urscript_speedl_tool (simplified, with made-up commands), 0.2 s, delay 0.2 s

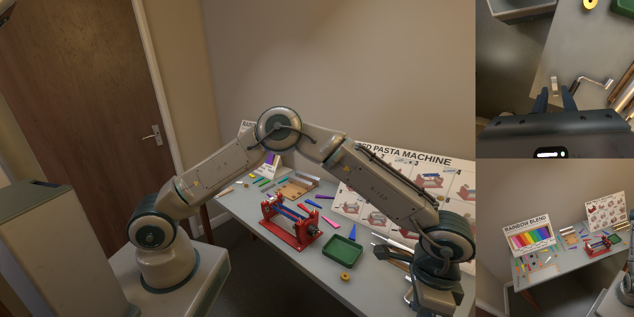R 332 542 304, 0 100 0, 47 0 88, 26. Base. Camera 1371, -5 38 92, 99 13 0

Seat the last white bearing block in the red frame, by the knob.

speedl(in_tool([-0.001, -0.003, 0.034, 0.00, 0.00, 0.00]), a=5)
rq_move(194)
set_base([0.000, 0.000, 0.00])
